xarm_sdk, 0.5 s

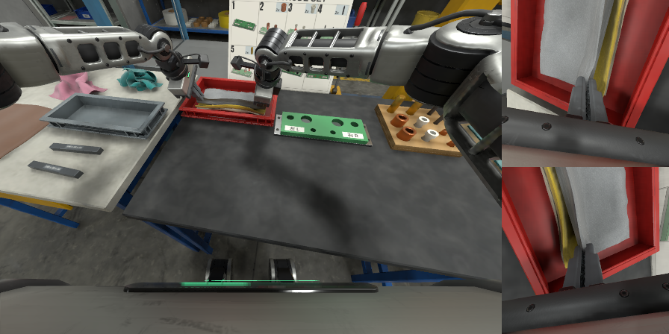R 617 -33 869, 45 6 -89, 89 -16 44, 2. L 651 180 868, 41 -21 -89, -89 15 -44, 2. Base. Head 0 55. Camera 112 0 1205, 57 0 -82, 0 -100 0
right.set_servo_cartesian([616.7, -32.6, 868.8, 153.9, -7.4, 83.4])
right.set_gripper_position(18)
left.set_servo_cartesian([651.4, 179.6, 868.1, -153.7, -7.0, -103.1])
left.set_gripper_position(18)
base.move(0.0, 0.0, 0.0)
head.move(0.1, 54.9)

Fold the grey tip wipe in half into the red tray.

right.set_servo_cartesian([604.7, -30.0, 857.9, 157.7, -7.6, 82.9])
right.set_gripper_position(10)
left.set_servo_cartesian([640.0, 181.7, 857.0, -157.6, -7.4, -102.6])
left.set_gripper_position(10)
